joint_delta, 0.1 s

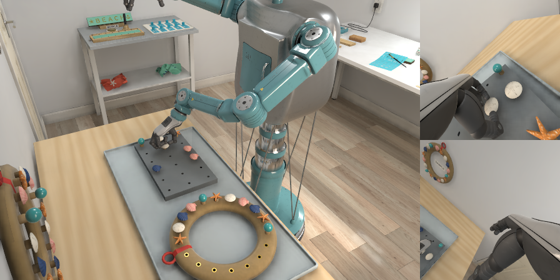R joints 114 33 -59 95 75 -111 55, 489 -170 535, 0 0 -100, 100 0 0, 96, tips 15 -12 123, 21 106 124, 4 106 125. L joints 59 5 -85 76 16 -77 85, 519 -13 32, 2 0 -100, -99 -13 -2, 17, tips 17 -24 106, 17 -68 107, 7 -44 70. Torso joints 353. Base. Camera 838 1033 820, -37 -73 -57, -89 45 0

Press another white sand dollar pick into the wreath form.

L504503504512503490498497t500499499i500503499m500500497
